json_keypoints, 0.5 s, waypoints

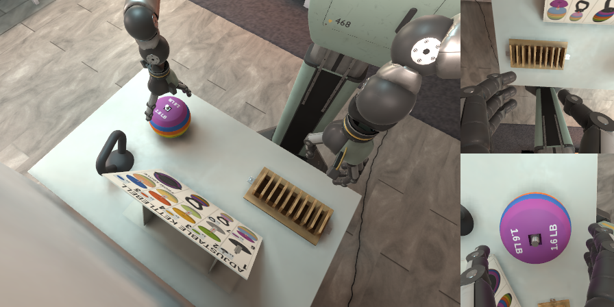R 331 -472 143, 0 -1 -100, -95 31 0, 126, tips 0 -80 143, 23 78 144, 0 78 144, -23 78 144. L 434 32 354, 0 1 -100, -19 -98 -1, 60, tips 0 40 145, 23 -38 146, 0 -38 146, -23 -37 146. Base. Camera 761 -92 899, -42 -13 -90, -41 91 6
{"right": {"points": [331.4, -470.8, 263.0, 400.4, -494.8, 143.0, 261.5, -449.5, 143.0], "thumb": [0.0, -79.9, 142.8], "index": [23.0, 78.1, 144.4], "middle": [0.0, 78.2, 144.2], "ring": [-23.0, 77.8, 144.1]}, "left": {"points": [433.8, 31.1, 474.3, 426.0, -6.9, 353.9, 441.5, 71.3, 354.6], "thumb": [0.0, 39.5, 144.5], "index": [23.0, -38.0, 146.4], "middle": [0.0, -37.9, 146.2], "ring": [-23.0, -37.3, 146.2]}, "base": [0.0, 0.0, 0.000]}

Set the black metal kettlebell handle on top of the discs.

{"right": {"points": [360.9, -483.7, 318.5, 419.8, -514.4, 198.6, 301.3, -455.2, 198.4], "thumb": [0.0, -66.4, 145.0], "index": [23.0, 60.8, 146.8], "middle": [0.0, 62.7, 146.4], "ring": [-23.0, 65.3, 146.8]}, "left": {"points": [433.7, 31.2, 474.3, 425.9, -7.2, 354.0, 441.4, 71.7, 354.7], "thumb": [0.0, 39.9, 144.5], "index": [23.0, -38.4, 146.4], "middle": [0.0, -38.2, 146.2], "ring": [-23.0, -37.7, 146.3]}, "base": [0.1, -0.3, 0.000]}
